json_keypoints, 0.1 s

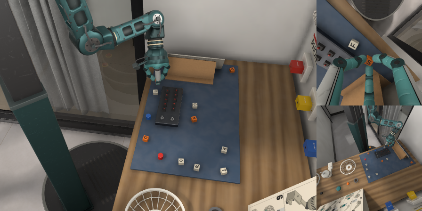R 359 -50 41, 4 0 -100, 45 89 1, 17, tips 0 -16 152, 15 9 152, -15 9 152. Base. Camera -122 -846 932, 34 57 -75, 85 -53 -1
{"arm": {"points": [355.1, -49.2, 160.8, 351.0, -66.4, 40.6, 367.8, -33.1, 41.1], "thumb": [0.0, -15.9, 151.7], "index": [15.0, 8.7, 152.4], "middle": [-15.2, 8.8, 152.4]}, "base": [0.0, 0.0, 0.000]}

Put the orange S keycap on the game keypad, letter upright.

{"arm": {"points": [328.0, -65.9, 176.2, 346.2, -80.6, 58.0, 360.5, -63.7, 60.2], "thumb": [0.0, -10.9, 150.1], "index": [6.7, 4.1, 148.3], "middle": [-6.9, 4.1, 148.3]}, "base": [-0.1, 0.0, 0.000]}
